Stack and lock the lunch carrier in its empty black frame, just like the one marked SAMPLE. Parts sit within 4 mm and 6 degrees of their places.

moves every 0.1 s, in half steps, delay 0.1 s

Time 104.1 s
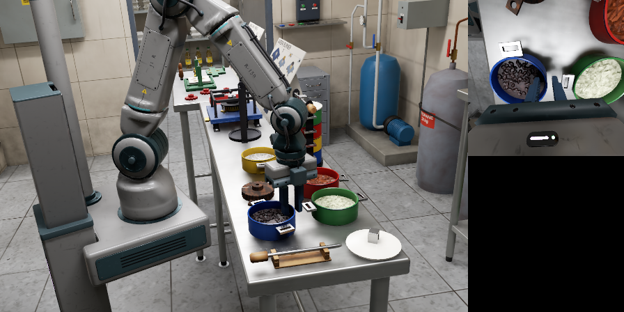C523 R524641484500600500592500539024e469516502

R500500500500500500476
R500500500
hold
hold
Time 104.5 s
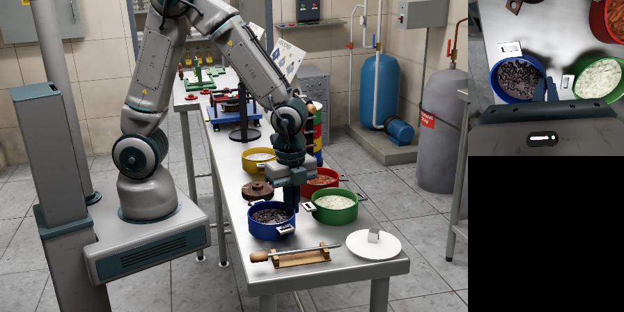C523 R524641484500600500592500539005e469516502

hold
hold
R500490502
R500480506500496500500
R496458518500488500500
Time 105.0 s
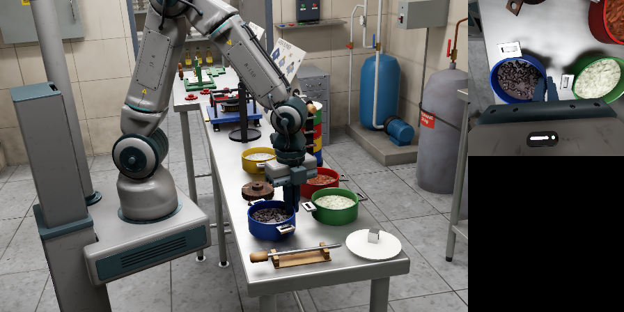C523 R524640485500600501592500539005e468516502

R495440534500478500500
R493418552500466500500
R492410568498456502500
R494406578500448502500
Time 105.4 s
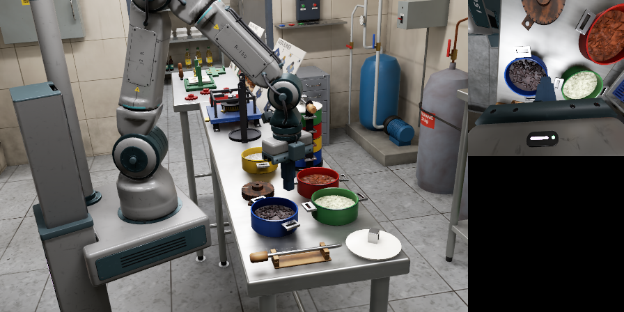C523 R523626493501600500583499555000e458512504

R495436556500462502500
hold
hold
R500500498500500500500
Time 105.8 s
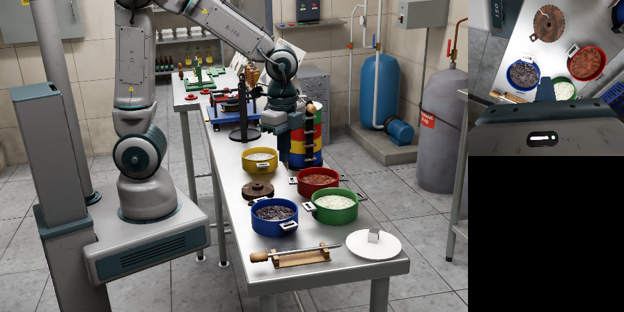C523 R522615502500600500570500572000e448510507

R492500494500504500500
R482506486500508500510
R467512471500516500509
R453516457500522500506
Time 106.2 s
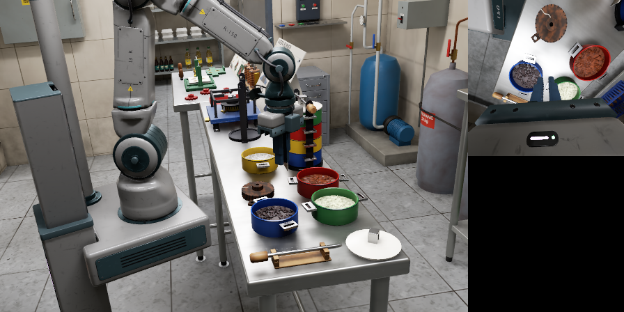C523 R520616500500600500572500569010e447510507

R439520445500530500500
R432524438500532500506
R435524442500532500500
R443520449500526500500
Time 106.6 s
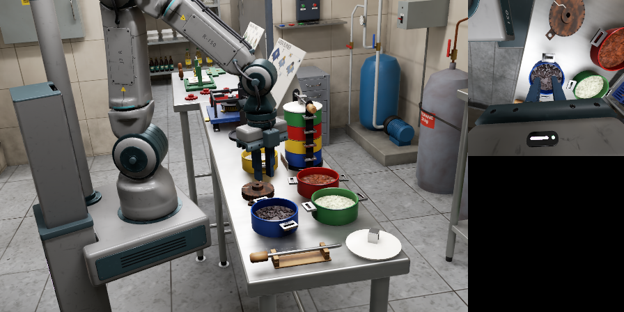C523 R507621488500600500585500553022e440510506

R459512465500520500500
R475508477500512500500
R490504488
R498502496500502500503
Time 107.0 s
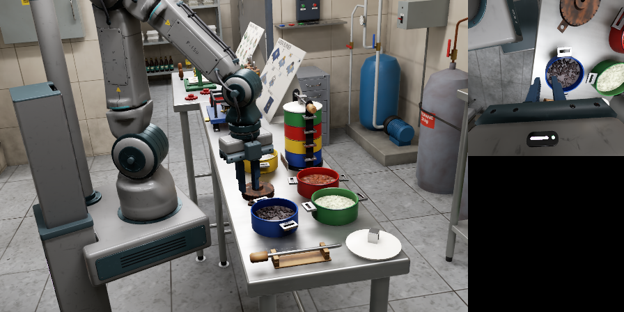C523 R500623482500600500591499541022e435510506

hold
hold
hold
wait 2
R502508496
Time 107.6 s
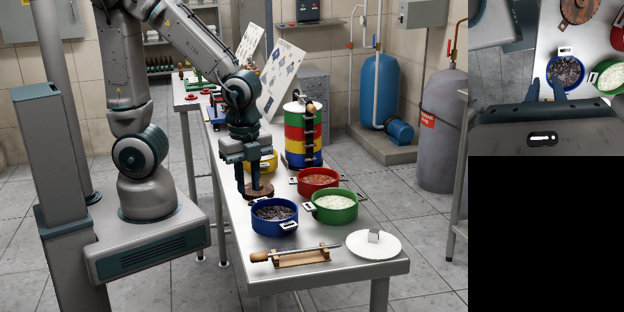C523 R500623482500600501591499541025e435510506

R504518492
R506534486
R506548482
R506556482
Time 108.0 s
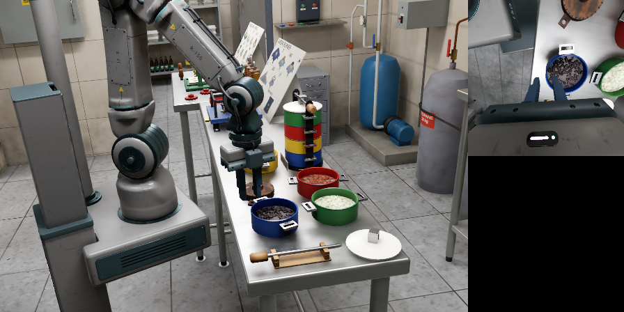C523 R500628480500600501591500541025e440510505

R506554486498500500500
R504544492
R500532498
R500518500
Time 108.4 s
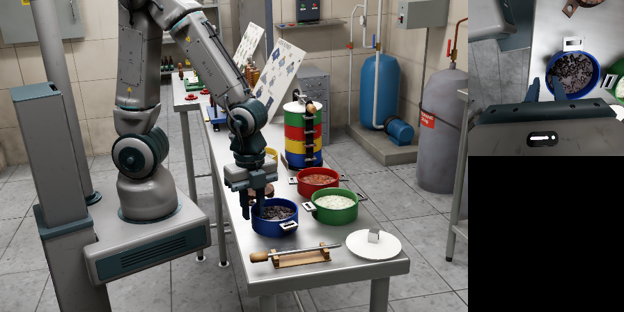C523 R501639477500600500591500541025e451511502

R500510500
R500504500500500500500
hold
hold
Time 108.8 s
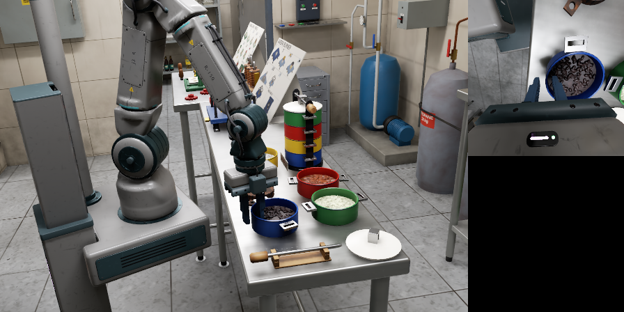C523 R501641477500600500591500541025e454512501

R500500500500500500475
hold
hold
hold
hold
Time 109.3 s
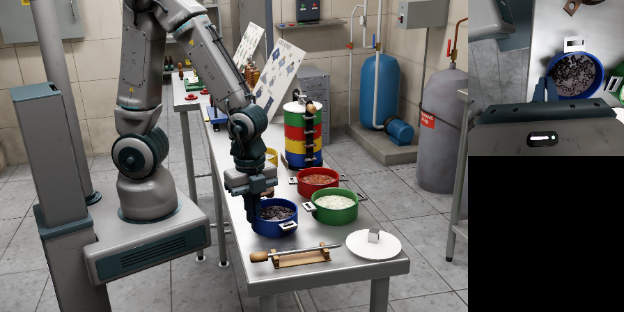C523 R501641477500600500591500541005e454512501

hold
R500490502
R500478502500496500500
R502452504500488500500
R502430510500478500500
R507410528500466498500
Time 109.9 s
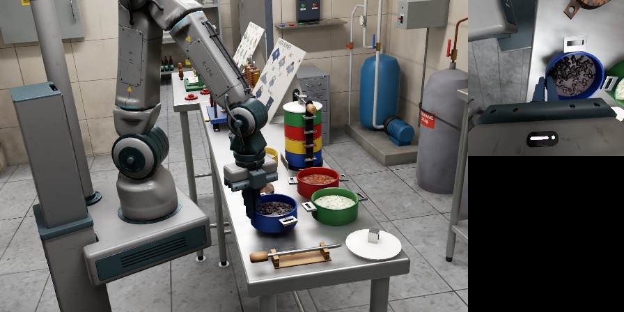C523 R501636478499600500590501544005e450511502

R511404550502456498500
R516406574502448500500
R518414590500446500500
R521418602500444500500
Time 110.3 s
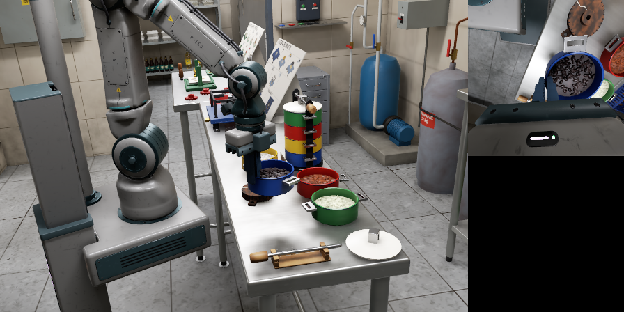C523 R503617487500600500573500569005e433510506

R521418606502444500500
R523420607502444500500
R523424607502444500500
R523432611502444500500
